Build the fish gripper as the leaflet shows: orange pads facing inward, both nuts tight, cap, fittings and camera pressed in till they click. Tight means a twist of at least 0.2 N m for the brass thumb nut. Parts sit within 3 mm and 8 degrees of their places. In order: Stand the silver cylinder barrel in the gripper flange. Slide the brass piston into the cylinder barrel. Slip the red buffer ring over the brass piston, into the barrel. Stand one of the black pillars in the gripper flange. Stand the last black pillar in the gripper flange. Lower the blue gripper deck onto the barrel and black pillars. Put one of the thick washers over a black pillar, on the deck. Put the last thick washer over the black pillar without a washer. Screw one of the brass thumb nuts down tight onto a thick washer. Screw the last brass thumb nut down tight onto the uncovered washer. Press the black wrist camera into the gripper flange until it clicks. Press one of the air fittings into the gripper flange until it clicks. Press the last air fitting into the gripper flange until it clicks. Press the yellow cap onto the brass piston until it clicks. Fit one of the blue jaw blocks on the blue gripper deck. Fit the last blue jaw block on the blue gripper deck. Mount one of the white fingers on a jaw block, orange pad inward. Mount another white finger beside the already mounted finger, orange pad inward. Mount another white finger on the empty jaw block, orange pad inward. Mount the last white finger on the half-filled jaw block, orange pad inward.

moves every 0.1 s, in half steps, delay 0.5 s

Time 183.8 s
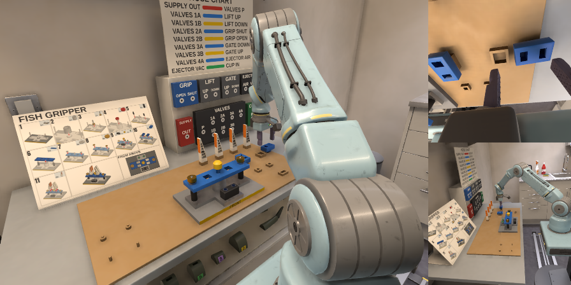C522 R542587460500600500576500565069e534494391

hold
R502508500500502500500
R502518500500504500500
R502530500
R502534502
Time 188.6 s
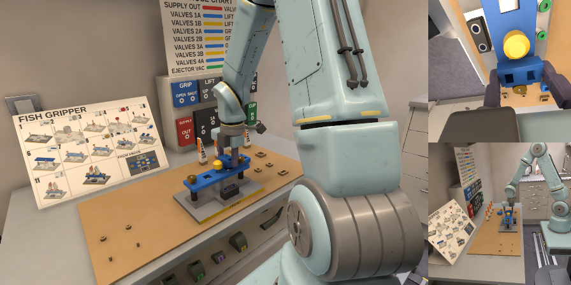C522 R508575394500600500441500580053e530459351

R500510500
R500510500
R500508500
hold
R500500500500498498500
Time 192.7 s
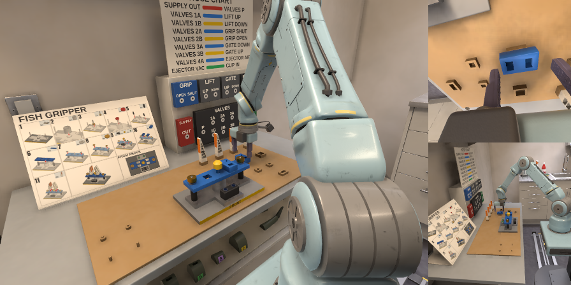C522 R524590437500600500440500580069e538482381

hold
hold
R500498500500500500480
hold
hold
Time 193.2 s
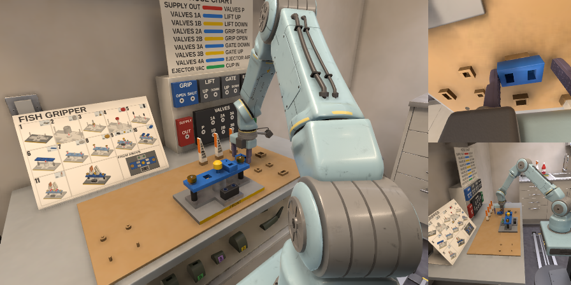C522 R523595437500600500440500580069e537485383

hold
R500500500500500500491
hold
hold
R500500500500500500504
R500492500
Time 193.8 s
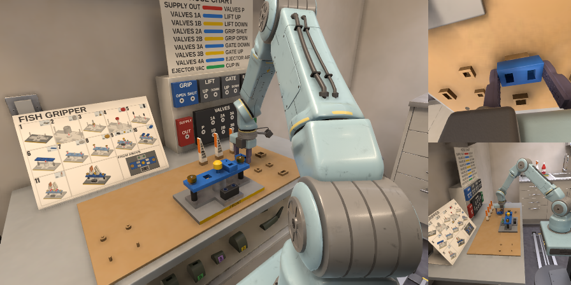C522 R523595437500600500440500580053e537485383

R500478500
R495452490
R486424475
R471408453
R457404428
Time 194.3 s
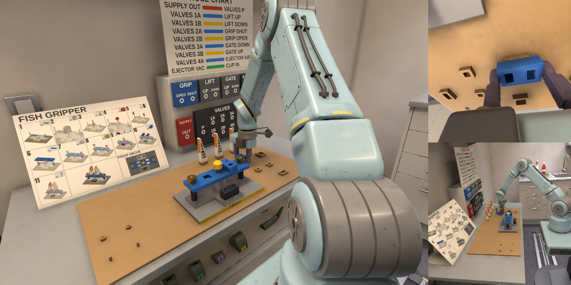C522 R523594437500600500440500580053e537484383

R447416411
R440436399
R437462396
R440484397
R438496398
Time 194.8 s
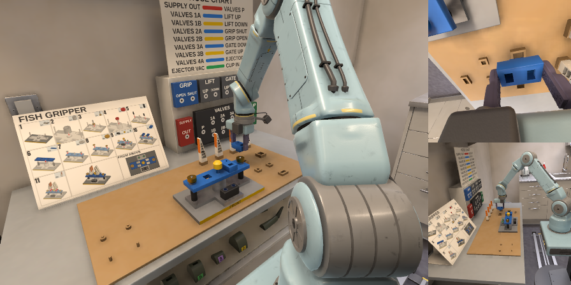C522 R518574427500600501440499580053e535470368

R440500399
R449502413
R461504431
R476516458
R488536481
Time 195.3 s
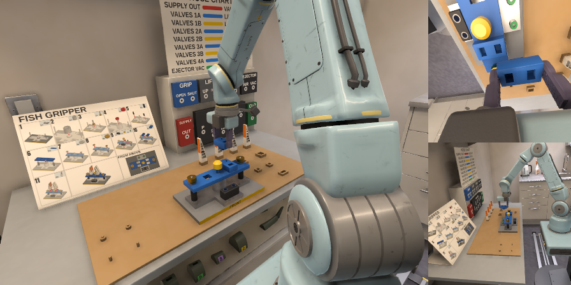C522 R501565399500600501440500580053e529457347

R495546494
R500542500
R502526500
hold
R500500500
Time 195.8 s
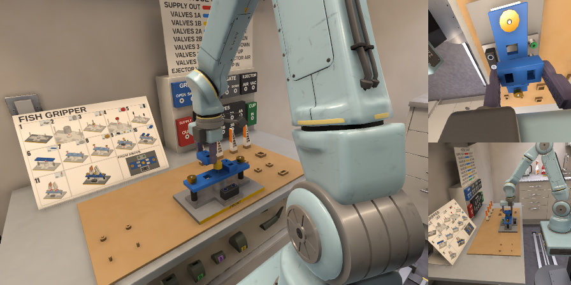C522 R493567383500600500440500580053e525455340

hold
hold
R500502500
R500506500500502500500
R500508500
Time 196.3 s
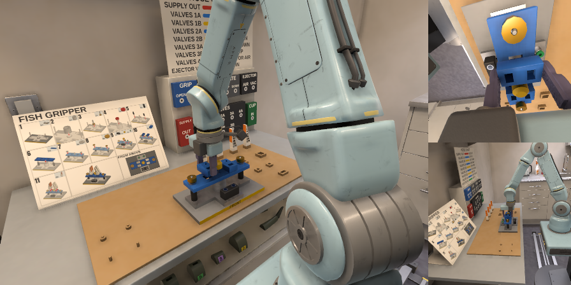C522 R493575383500600500440500580053e522458346

R500508500
R500510500
R500510500
R500510500
R500510500
R500508500
hold
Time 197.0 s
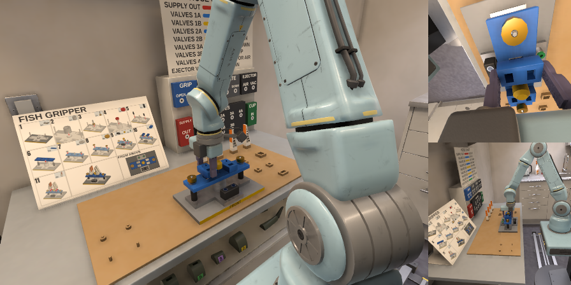C522 R493577383500600500441500581053e521459348

hold
R500502500500500500510
R500502500500500500508
hold
hold
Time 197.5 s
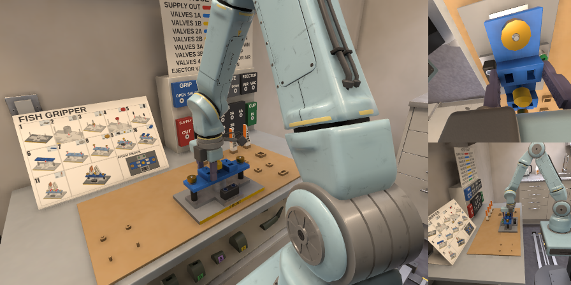C522 R493579383500600500441500581053e521460350

hold
hold
R500480498
R502458498500500500472
R507442509
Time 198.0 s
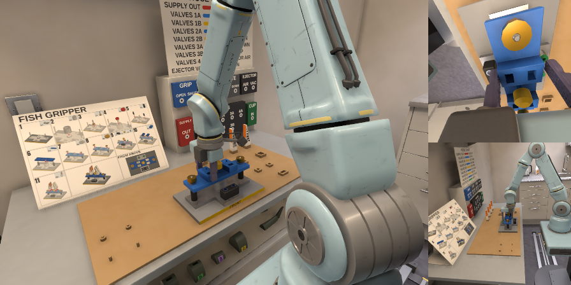C522 R493579383500600500441500581061e521460350

R513440529
R524462560
R535486589
R543500610
R548500616
R548500618
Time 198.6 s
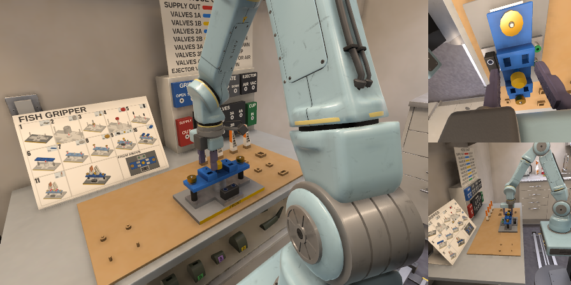C522 R494568385500600500441500581034e525456342

R548502620
R548502620
R546502618e511550569
R546502618
R546502616500498500500
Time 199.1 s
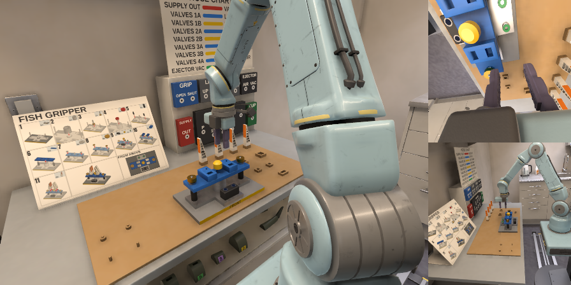C522 R505566414500600500441500581033e530463358

R547502614
R541502609
R536500597
R533500587
R525500570
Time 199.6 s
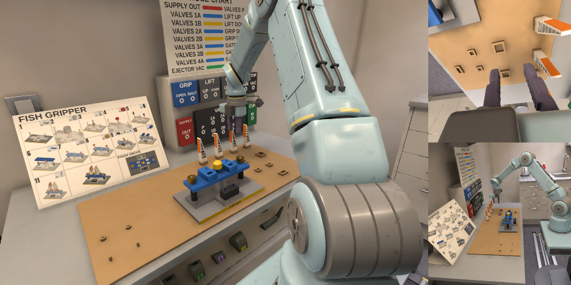C522 R518566447500600499440500580033e535478378

R517502549
R509502527
R503500512
hold
hold
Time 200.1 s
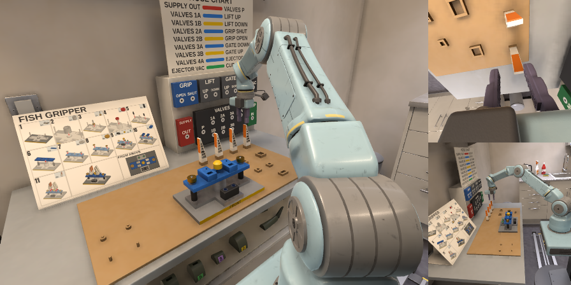C522 R528566473500600499440500580033e537500394

R502510502
R504524504502498500500
R502540502
R500546500500500500500
R498538502
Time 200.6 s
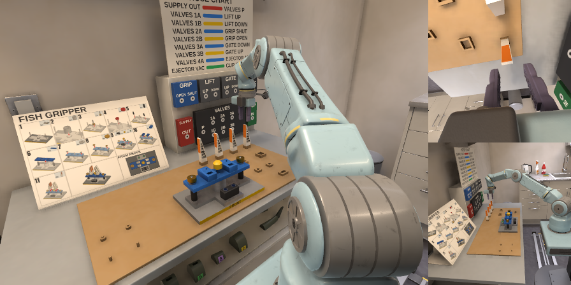C522 R529566476500600500440500580033e537505397

R496520504
R496508502
hold
hold
hold
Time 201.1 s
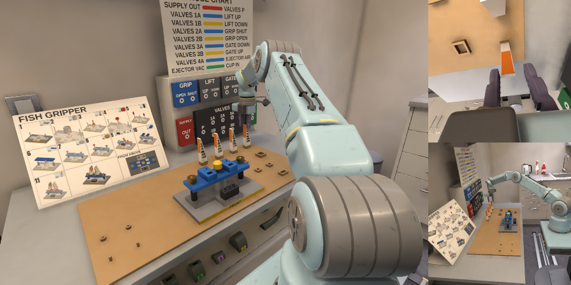C522 R529576477500600500440500580033e537508398

R500500500500500500479
hold
hold
hold
hold
hold
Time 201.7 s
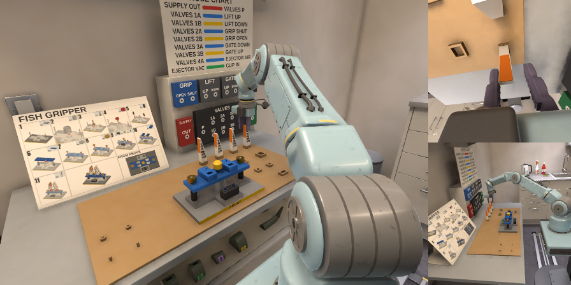C522 R529577477500600500440500580033e537509398

hold
R500500500500500500490
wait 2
R500490500
R500474500
R495448488500512500500
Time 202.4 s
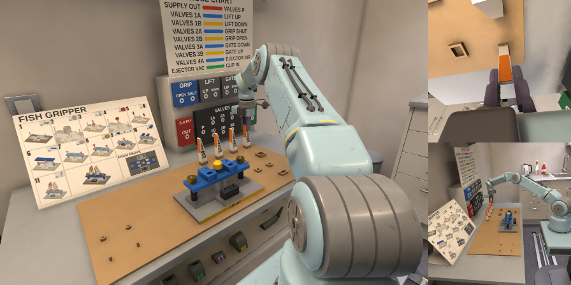C522 R529577477500600500440500580017e537509398

R487420469500534498500
R474404444500556498500
R466408425500574500500e467394429
R464422415500586500500
R463442413500590500500
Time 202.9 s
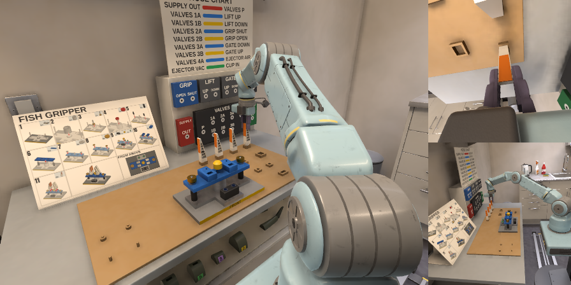C522 R529573477500600500441500581017e537505397

R463462413500590500500
R461480413500590500500
R461494413498588498500
R462500415498586498500
R462500415500586500500
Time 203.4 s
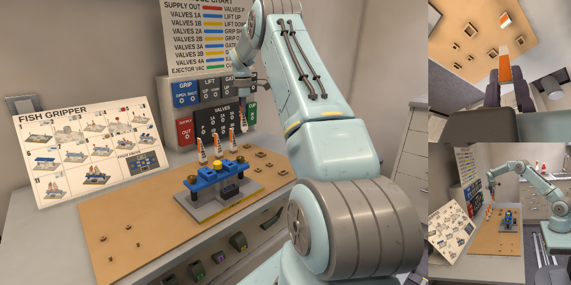C522 R521550459500600501500499600017e529479378

R462500415500586500500
R464500417500584500500
R464500419500582498500
R466500421500580498500
R464500423498580500500
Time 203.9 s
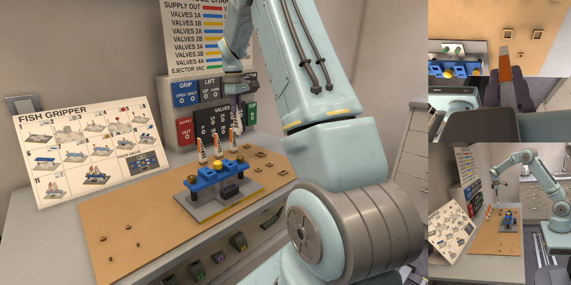C522 R511547435500600500575500566017e520465359

R464500425498578500500
R464500423500578500500
R466500425500576500500
R469500429500574500500
R474508442500562500500
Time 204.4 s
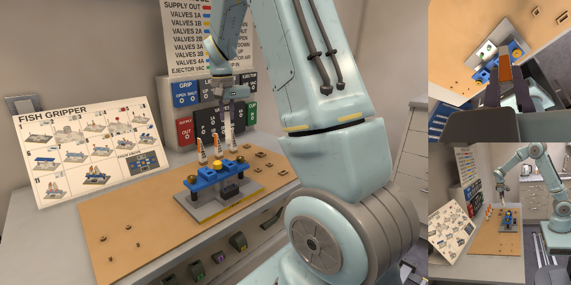C522 R501547413500600501600500493017e515457341

R482518460500542500500
R490524479500522500500
R497526492500508500500
R500518500
hold
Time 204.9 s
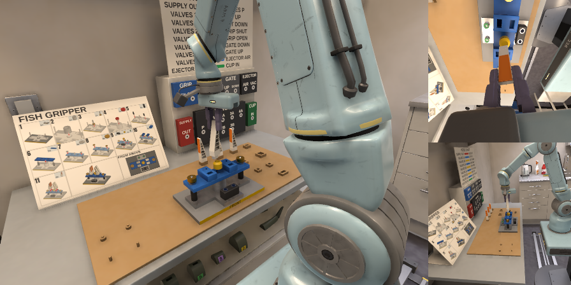C522 R493547392500600501571500429017e516453327

hold
hold
R500504500
R500508502
R500510502
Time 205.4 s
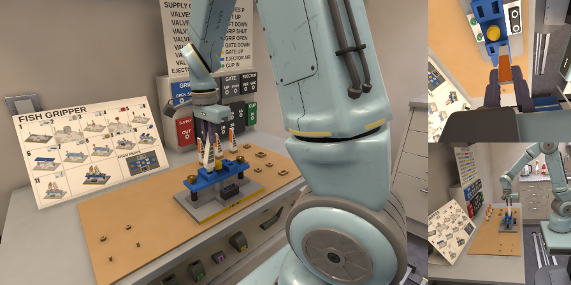C522 R491553388500600500559500420017e514453328

R500512500
R500512498
R500510500500498500500
R500510500
R500510500
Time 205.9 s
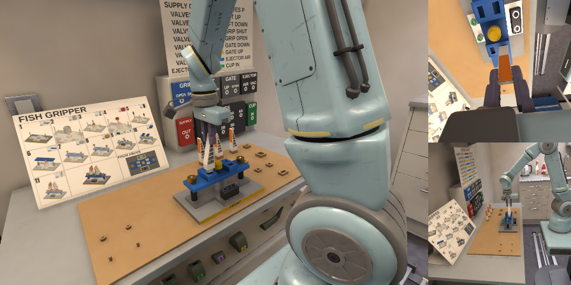C522 R491554389500600500560500420017e513453328

R500508500
hold
hold
R500502502500500500510
R500502500500500500508
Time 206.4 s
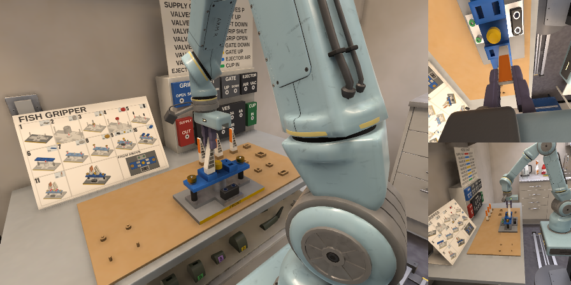C522 R491557388500600500560500420017e512454330

hold
R500500500
hold
hold
R498486502
R496472504
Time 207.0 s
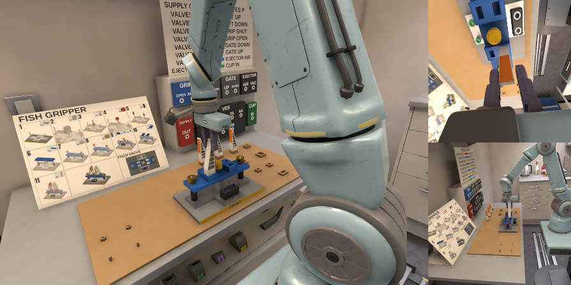C522 R491558388500600500560500420025e512454330

R498462504
R500460504500500500508
R504474520
R510492541
R517504573
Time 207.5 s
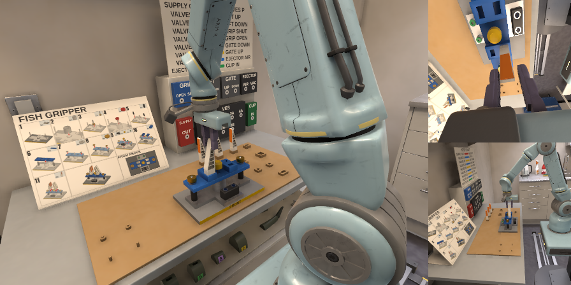C522 R491555389500600500560500420025e513454329

R524510596
R527518612
R529524616
R532530617
R530534618
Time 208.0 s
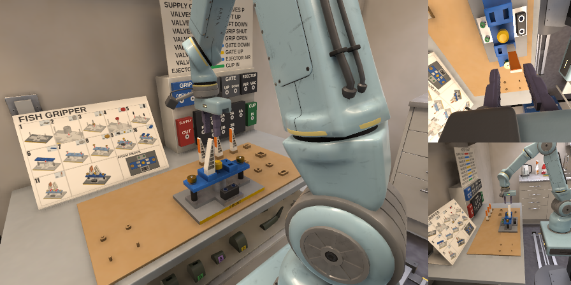C522 R493549398500600500560500420033e512455333

R530536618
R530538618
R530536620
R527530616
R526524606
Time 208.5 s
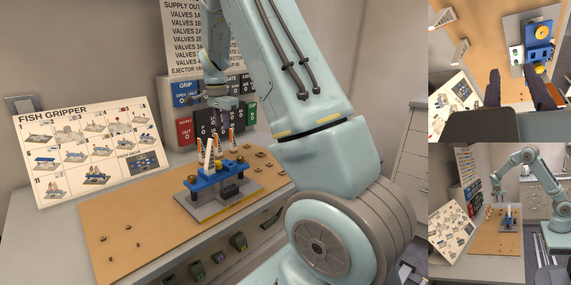C522 R500556430500600500560500420033e506468358

R521520590
R514514561
R507508531
R501502512
R500500504
